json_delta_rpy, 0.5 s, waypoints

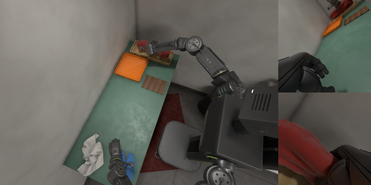R 568 -563 868, 0 -24 -97, 2 -97 24, 25, tips 13 19 104, 18 58 105, 4 57 105, -10 55 102, -23 60 92. L 514 231 887, 12 -16 -98, -56 80 -20, 27, tips 13 -19 104, 18 -59 105, 4 -59 105, -10 -59 102, -23 -61 92. Base. Camera 383 213 1783, 15 -36 -92, -93 -36 -1

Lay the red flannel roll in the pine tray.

{"right": {"position": {"x": -0.1, "y": -8.8, "z": -9.6}, "rotation": {"roll": 0.0, "pitch": 0.0, "yaw": 1.7}, "grip": 0.13, "thumb": {"thumb_x": 0.1, "thumb_y": 12.0, "thumb_z": -2.2}, "index": {"index_x": -0.3, "index_y": -8.6, "index_z": -1.8}, "middle": {"middle_x": 0.0, "middle_y": -1.4, "middle_z": -0.3}, "ring": {"ring_x": 0.1, "ring_y": -1.2, "ring_z": -0.3}, "little": {"little_x": -0.2, "little_y": -0.9, "little_z": 0.0}}, "left": {"position": {"x": 0.0, "y": 0.1, "z": 0.0}, "grip": 0.33, "thumb": {"thumb_x": 0.1, "thumb_y": 0.6, "thumb_z": 0.0}, "index": {"index_x": -0.3, "index_y": -0.2, "index_z": 0.0}, "middle": {"middle_x": -0.2, "middle_y": -0.7, "middle_z": 0.0}, "ring": {"ring_x": 0.0, "ring_y": -0.1, "ring_z": 0.0}, "little": {"little_x": 0.1, "little_y": -0.1, "little_z": 0.0}}, "base": {"forward": 0.1, "left": -0.1, "turn_left": 0.0}}
